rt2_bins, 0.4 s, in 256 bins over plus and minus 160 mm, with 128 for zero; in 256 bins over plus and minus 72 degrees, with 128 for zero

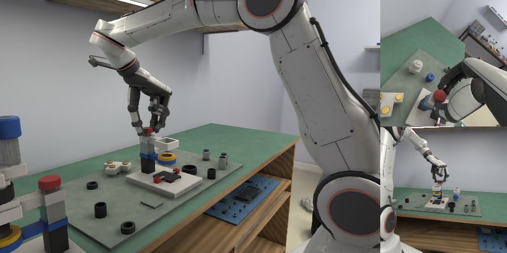R 642 94 176, -1 -1 -100, 26 -97 0, 35, tips 21 37 176, 34 95 178, 8 92 176, -14 61 79, -31 60 72. Base. Camera -117 462 359, 80 -56 -21, -57 -82 1

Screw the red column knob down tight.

0 129 127 128 129 128 197 182 128 129 128 128 129 128 128 131 129 128 126 135 128 126 133 128 128 128
